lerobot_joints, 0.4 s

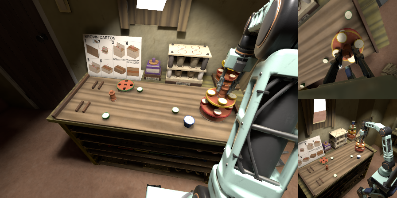R joints 7 24 -14 85 6 71 -4, 527 -153 195, 0 0 -100, -30 -95 0, 34. Torso joints 267. Base. Head 8 45. Camera 0 146 606, 70 10 -71, 14 -99 0
{"j1.pos": 6.9, "j2.pos": 24.4, "j3.pos": -13.8, "j4.pos": 85.2, "j5.pos": 5.9, "j6.pos": 70.9, "j7.pos": -3.8, "grip.pos": 25, "t1.pos": 266.8, "forward.pos": 0.0, "left.pos": 0.0, "turn_left.pos": 0.0, "pan.pos": 7.8, "tilt.pos": 45.0}

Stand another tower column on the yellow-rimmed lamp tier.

{"j1.pos": 6.9, "j2.pos": 24.4, "j3.pos": -13.8, "j4.pos": 85.4, "j5.pos": 5.9, "j6.pos": 70.6, "j7.pos": -3.8, "grip.pos": 35, "t1.pos": 266.8, "forward.pos": 0.0, "left.pos": 0.0, "turn_left.pos": 0.0, "pan.pos": 7.9, "tilt.pos": 45.1}
